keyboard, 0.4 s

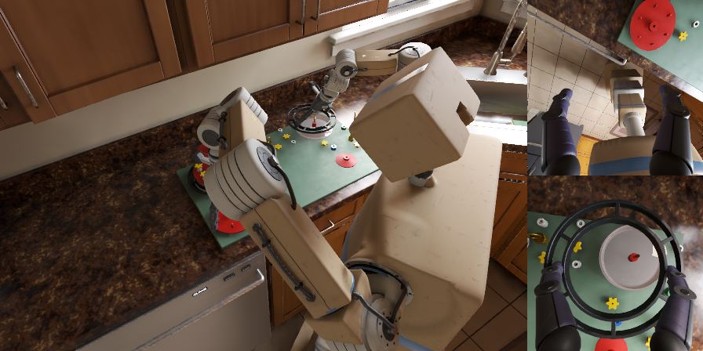R 158 816 1145, -28 89 37, 81 1 59, 126, tips 0 -81 142, 0 82 142. L -109 649 557, 0 100 0, 49 0 87, 126, tips 0 75 146, 0 -74 147. Base. Camera 917, -3 70 71, 100 4 0

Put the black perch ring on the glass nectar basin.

R> d12 f26 w35 e2 j1
